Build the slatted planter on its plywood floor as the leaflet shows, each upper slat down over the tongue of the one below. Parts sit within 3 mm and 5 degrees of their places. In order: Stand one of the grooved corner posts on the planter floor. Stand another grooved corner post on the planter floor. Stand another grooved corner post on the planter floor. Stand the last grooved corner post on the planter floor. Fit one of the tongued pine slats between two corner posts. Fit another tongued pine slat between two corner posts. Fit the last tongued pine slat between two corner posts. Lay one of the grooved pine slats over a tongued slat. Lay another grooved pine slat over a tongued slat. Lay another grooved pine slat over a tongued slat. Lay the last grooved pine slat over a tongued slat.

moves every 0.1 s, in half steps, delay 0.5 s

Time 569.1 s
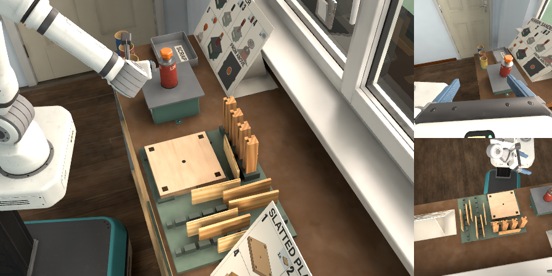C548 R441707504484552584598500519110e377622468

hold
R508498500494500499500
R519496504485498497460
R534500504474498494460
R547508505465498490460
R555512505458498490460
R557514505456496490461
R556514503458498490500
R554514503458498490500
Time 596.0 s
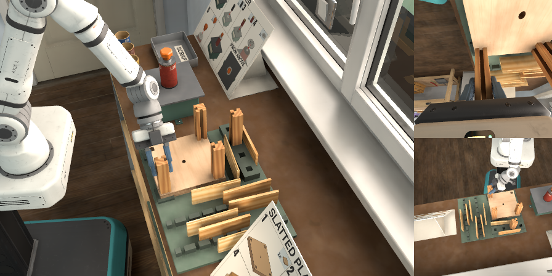C548 R464755447520577439595500531039e405631477

R505418503502500500500
R513408509504500501500
R536424530511500503500
R560450551520500507500
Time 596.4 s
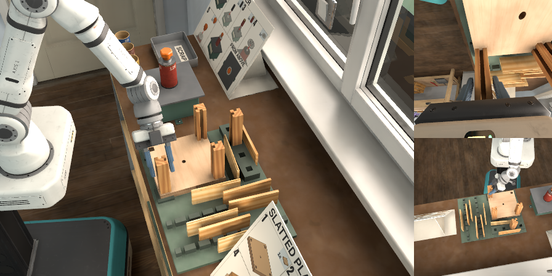C548 R464755447520576439595500531044e405631477

R578474565527502510500
R581486571529502509500
R582496573529500509500
R582500573529500509500
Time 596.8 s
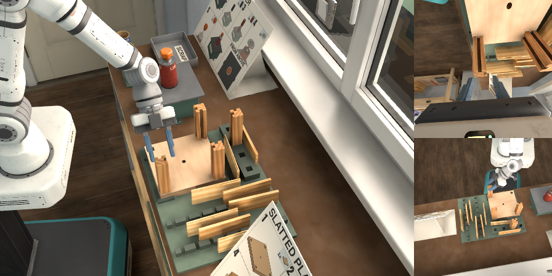C548 R466738449520578441595499531044e392626475

R583502570531500509500
R583504570531500509500
R582506573529500509500
R582508573529500509500
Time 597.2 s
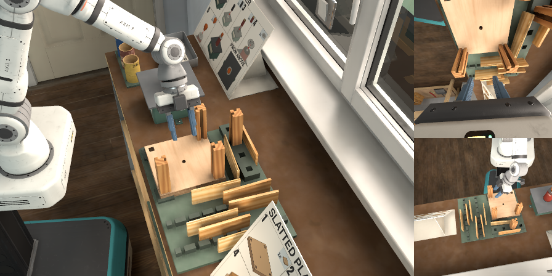C548 R482733462513589457595500530044e397628476

R579512569529500507500
R573516563527500508500
R552520545520500505500
R529522526513500503500
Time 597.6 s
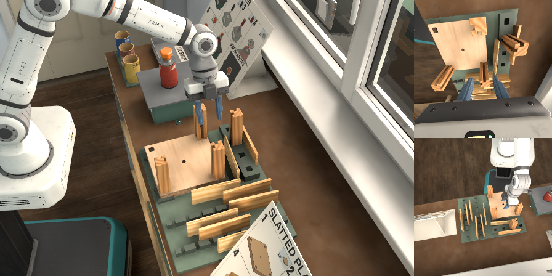C548 R499733477507597477595500530044e411634478

R511514510
hold
R500502500
hold
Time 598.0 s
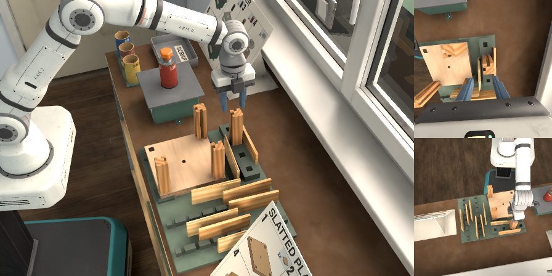C548 R515735492500600496595501530044e426646481

hold
hold
R495518503
R491536504
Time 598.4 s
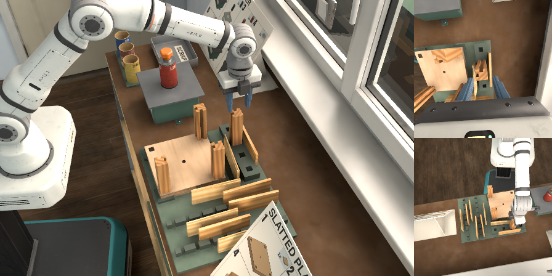C548 R518738494500600500595500530044e431650481

R493548504
R499548502
R500550500
R500550500
R498542499
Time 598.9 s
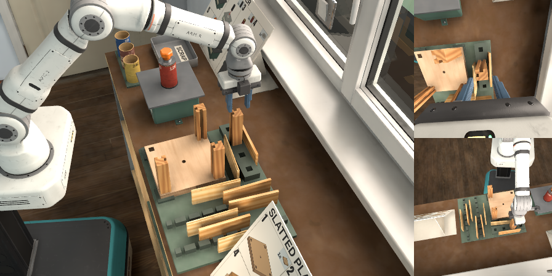C548 R517739494500600500595500530044e431650482

R500530500500498498476
R500516500
R500506500500500500500
hold
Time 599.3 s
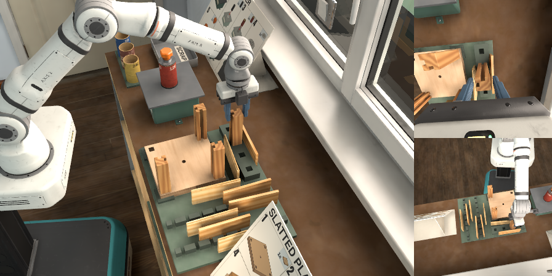C548 R517750495500600500595500530044e433652482

hold
hold
R498494500
R500470500
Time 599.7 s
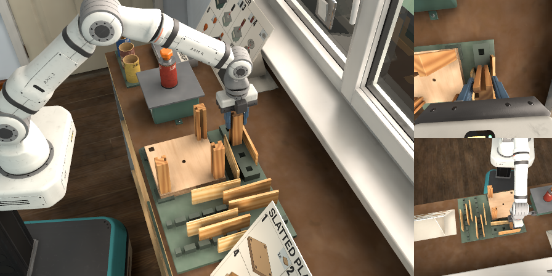C548 R517757495500600500595500531037e435654483

R500440500
R498412500500496500500
R494398499500490500500
R481396498500476500500
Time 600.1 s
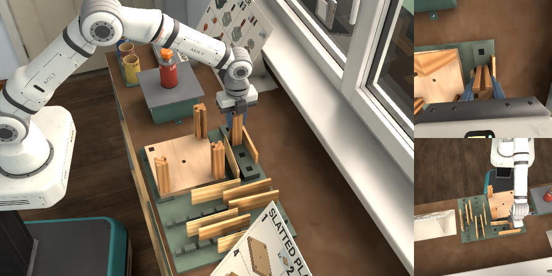C548 R517757495500600500595500531032e435655483

R470400495500458500500
R460418495500446500500
R455438494500440500500
R456456496499438502500
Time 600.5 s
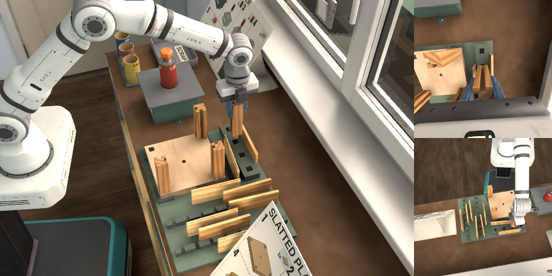C548 R516743495500600500595500533032e432651482

R455466494499438502500
R455476494500438500500
R453480495500438500500
R453484495500438500500
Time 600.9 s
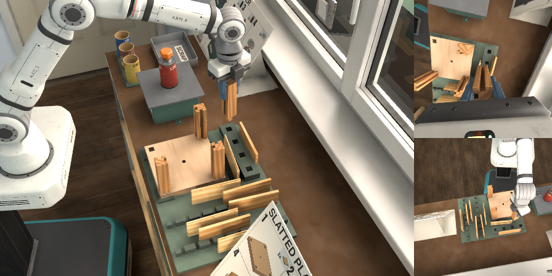C548 R510724494501600500580499560032e422642480

R455488494498436500500
R455492494498436500500
R453492495500438500500
R453496495500438502500
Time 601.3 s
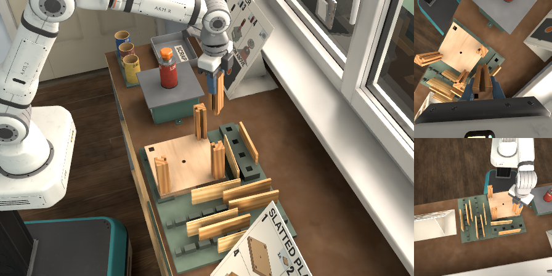C548 R500718493501600500545499589032e413635479

R455496494500438502500
R455500494500438500500
R453500495500438500500
R453502495498436500500
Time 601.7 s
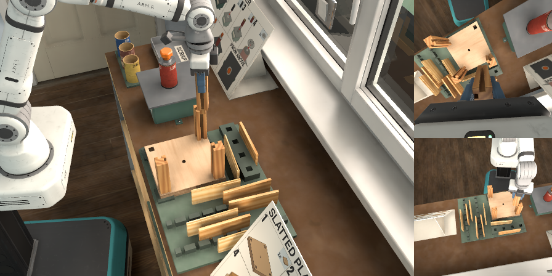C548 R491716492500600500500500600032e404631478

R455504494498436500500
R455508494500438500500
R453510495500438500500
R453512495500438500500
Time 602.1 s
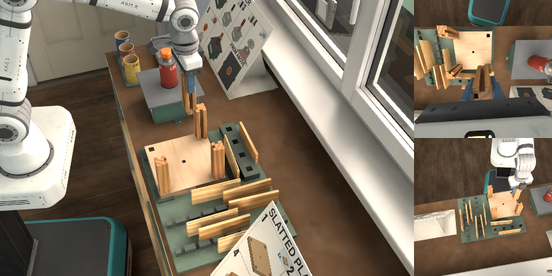C548 R481715491500600500457500590032e395627476

R456516496500438500500
R455524494500438500500
R455530494500436500500
R453540495498436500500
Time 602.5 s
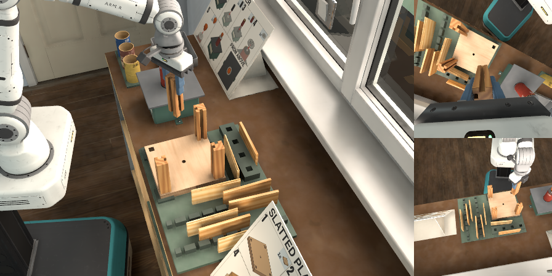C548 R472717490500600500421500561032e387624475

R456554496498438500500
R460578495500446500500
R468592495500456500500
R481584496500474500500
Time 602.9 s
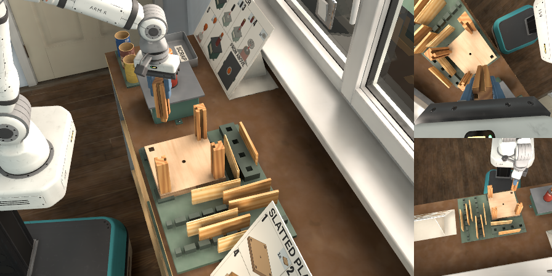C548 R462721489500600500402500520032e380623474

R492562500500488500500
R498536499
R500518500
R500508500
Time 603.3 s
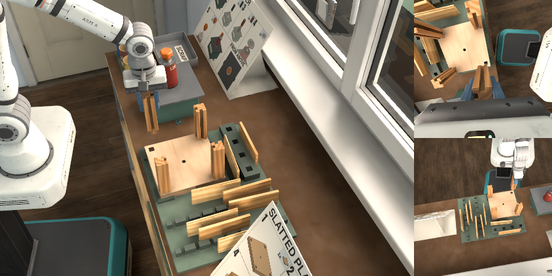C548 R453735488500600500402500478032e378622474

R500504500
R500502500
R500502500
hold
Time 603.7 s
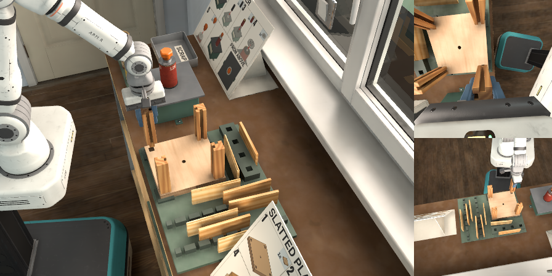C548 R452747488500600500405500469032e385624475

hold
hold
R496510501
R495518503500498500500
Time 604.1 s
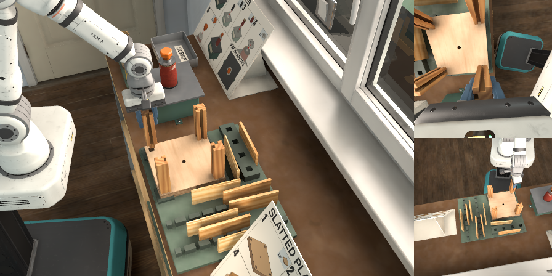C548 R452748488500600500405500470032e386624475

R495522503
R496520501
R498522500
R500524500
R500526500
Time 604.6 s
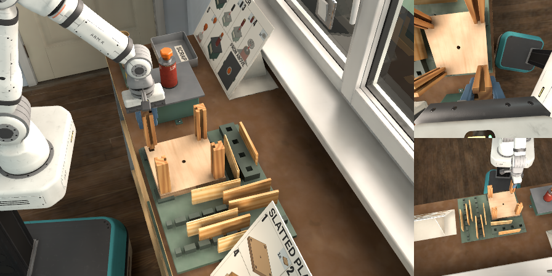C548 R451749488500600500405500470032e387624476

R500524500
R500514500
hold
hold
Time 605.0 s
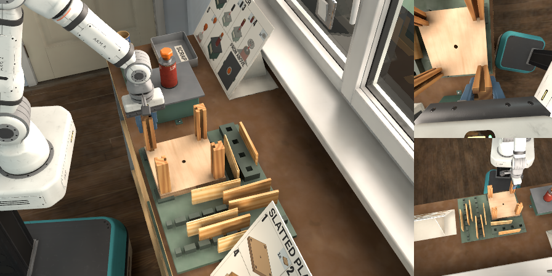C548 R451754488500600500405500469032e390625476

R500508500500500500512
hold
hold
hold
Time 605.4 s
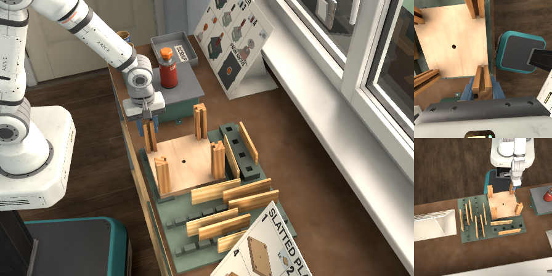C548 R451757488500600500405500469032e393626477

hold
hold
R500482500
R500454500
R501424496500502500500
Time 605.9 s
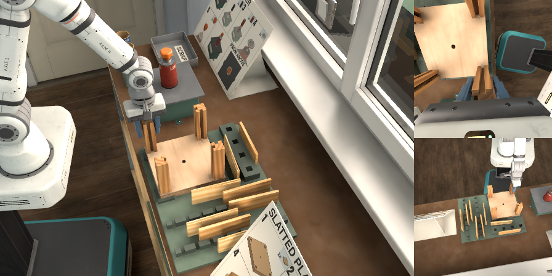C548 R451758488500600500405500469044e394627477

R506402490500506500500
R522410470500520500471
R543440440500540500500
R560474415500554502500
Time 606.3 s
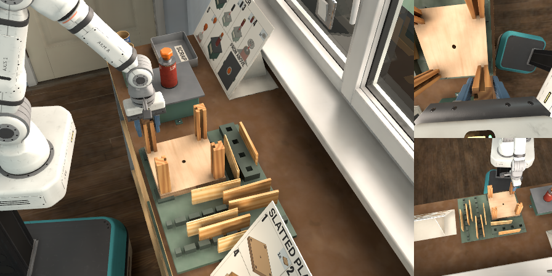C548 R451756488500600500405500469044e393626477

R566496406500560502500
R564510406500564500500
R564518406498564500500
R566524406498562500500
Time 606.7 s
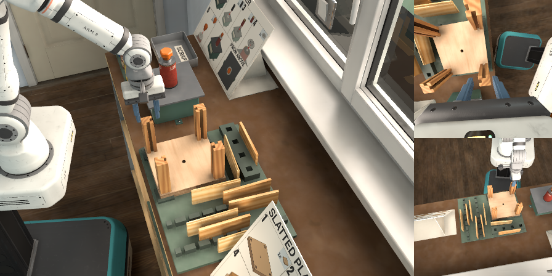C548 R454738484501600500402501479043e381623474

R566528406498562499500
R566530406498562499500
R564532406500562500500
R564536406500560500500
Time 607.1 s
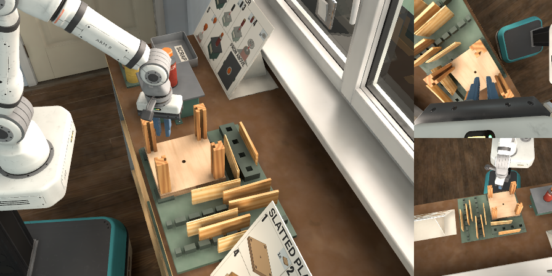C548 R467737465500600501403500522015e389625470

R562540409498560499500
R559548414498558499500
R556556418500554498500
R544560436500542500500
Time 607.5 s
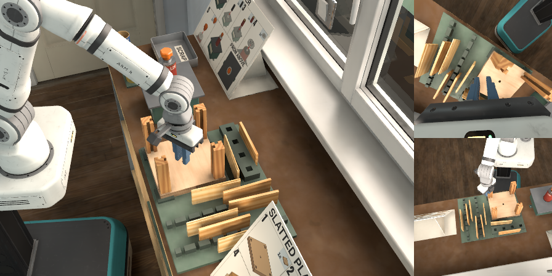C548 R480742445500600500422500562015e403630463

R526552465498524500500
R511536487498510499500
R503518497
hold
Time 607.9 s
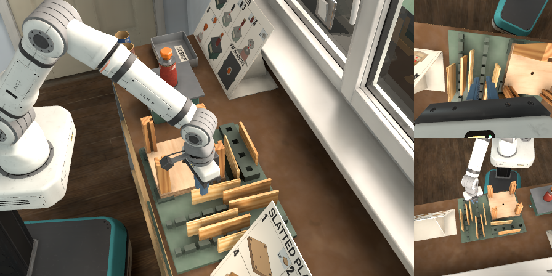C548 R492751427500600500455500589015e417640453

hold
hold
R500516500
R502532500
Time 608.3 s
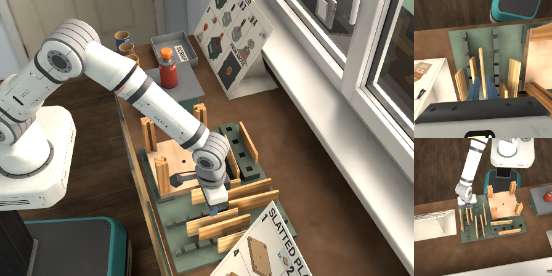C548 R497760419500600500469500595015e426648447

R502544500
R500546500
R498540500
R500530500
R500514500
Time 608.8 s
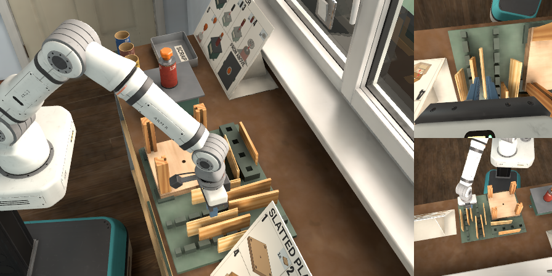C548 R497761419500600500469500595015e427649447

hold
R498500500
R500500500500500500485
R500500500
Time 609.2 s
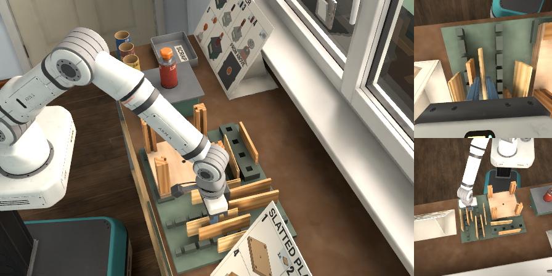C548 R498770419500600500469500595015e431653445

hold
hold
R500496500
R500474500
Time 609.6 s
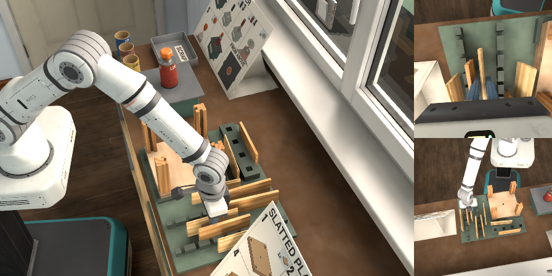C548 R498772419500600500469500595015e431654445

R500446500
R497422505
R495410512
R489408530
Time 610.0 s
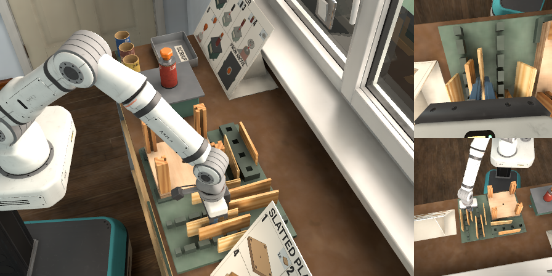C548 R498772419500600500469500595007e431654445

R479414550
R471422567
R469430575
R466436580
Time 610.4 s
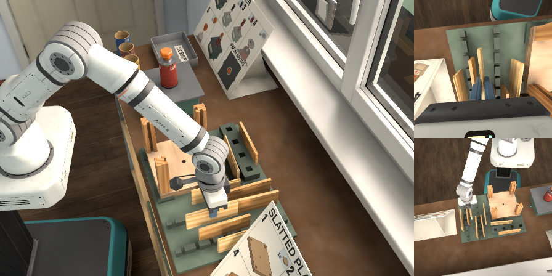C548 R497760420500600500469500595007e427649447

R465440583
R465444583
R466452580
R474474562
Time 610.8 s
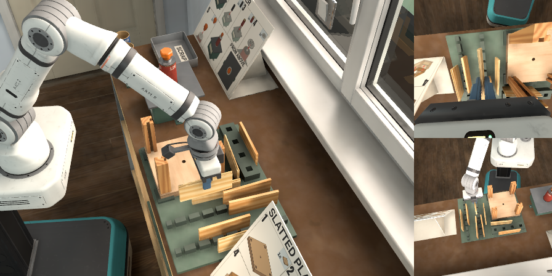C548 R493743431501600499469501595007e417639454

R483496541
R494508518
R498510507
R500508500
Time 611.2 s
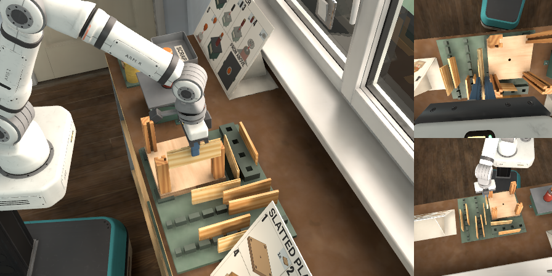C548 R486731448500600499469501595007e405631463

R500506500
R500504500
R500504500
hold
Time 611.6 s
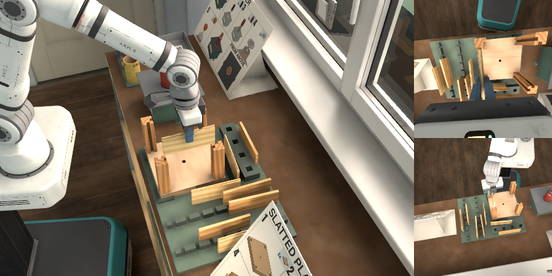C548 R483730456500600500469500595007e400629466

hold
hold
R500508500
R500520500
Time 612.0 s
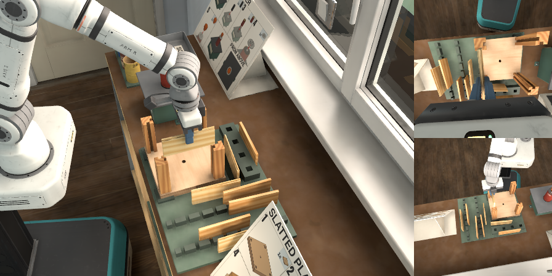C548 R483731456500600500469500595007e401629466

R500524500
R500522500
R498514499
hold
R500498500
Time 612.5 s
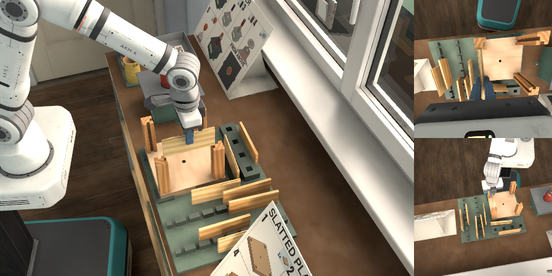C548 R483732456500600500469500595007e401629466

hold
hold
hold
R500524500
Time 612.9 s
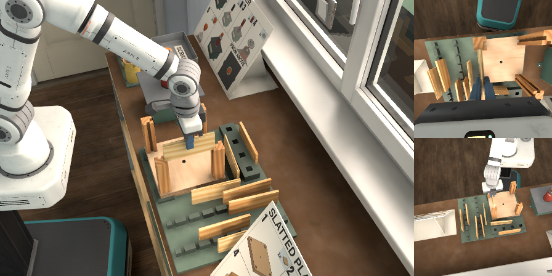C548 R483736456500600500469500595007e403630466

R500550500
R500568500
R498572500
R498574500
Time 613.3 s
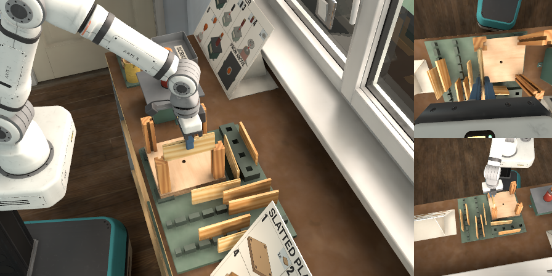C548 R483736456500600500469500595007e403630466

R500574498
R500564498
R498554500
R498542500
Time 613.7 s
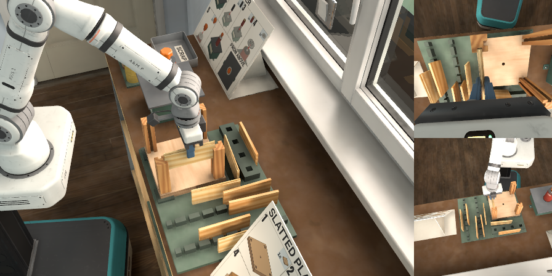C548 R483747456500600500469500595007e408632465

R500532500
R500516500
hold
hold
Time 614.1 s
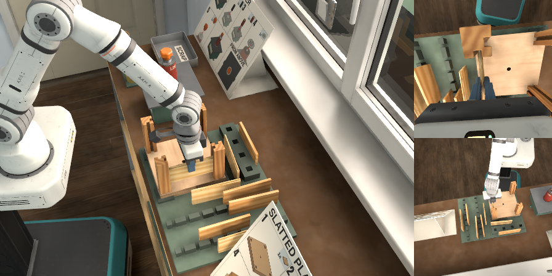C548 R483761456500600500469500595007e416637464

R500504500502500500517
hold
hold
hold
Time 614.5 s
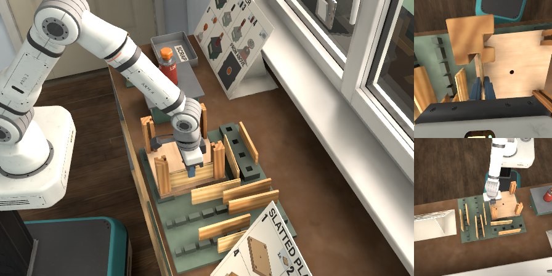C548 R483766456500600500469500595007e420640464

hold
hold
R500484500
R500456500
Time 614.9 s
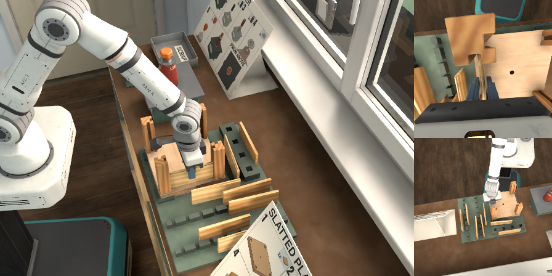C548 R483767456500600500469500595020e420640464

R510432489
R528424473500502500500
R549450455500504502500
R562492444500506502500
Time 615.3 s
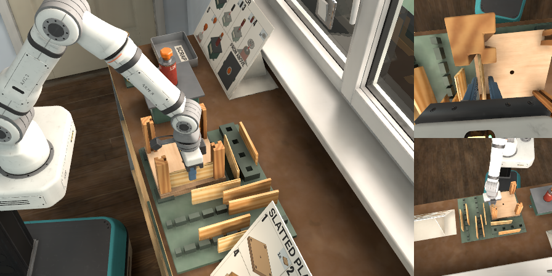C548 R483767456500600500469500595024e420640464

R554528450500506500500
R532542470
R510534489
R502518500
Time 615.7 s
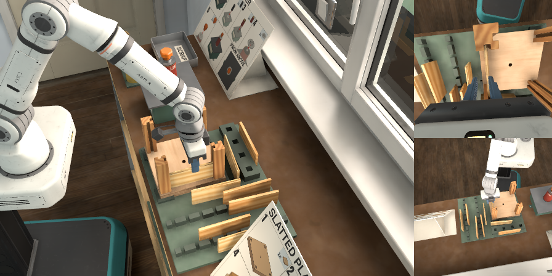C548 R486753452501600500470500595024e415637463

hold
hold
hold
hold
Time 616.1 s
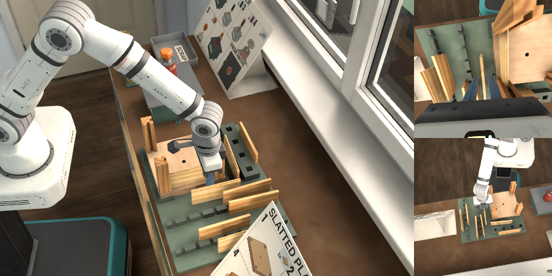C548 R495759444500600501473499596024e423643459

R491514498
R483530496
R485544497
R496546499
R500542500
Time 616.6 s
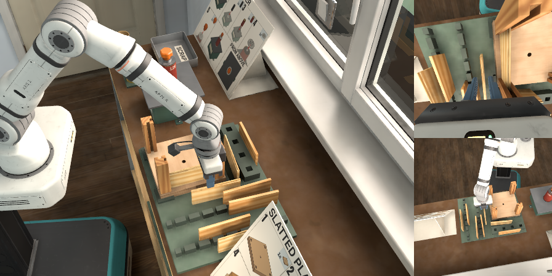C548 R495760444500600500473500596024e424644458

R498530500
R498516500
hold
hold
